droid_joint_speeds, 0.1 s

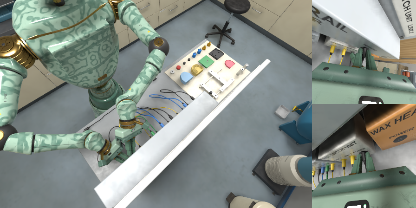R joints 86 41 -115 96 25 -39 -55, 600 -174 49, 72 27 -64, 1 -93 -37, 12. L joints 91 3 -101 77 56 -51 -54, 601 -131 167, 64 -46 -62, 0 -81 59, 12. Torso joints 368. Base. Camera 718 -128 855, -29 31 -91, 67 75 4

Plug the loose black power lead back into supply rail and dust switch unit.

[0.00, -0.01, 0.00, -0.01, 0.00, 0.01, 0.00, 0.78, 0.00, 0.00, 0.00, -0.01, 0.01, 0.00, -0.01, 0.77, 0.000, 0.000, 0.000, 0.00]
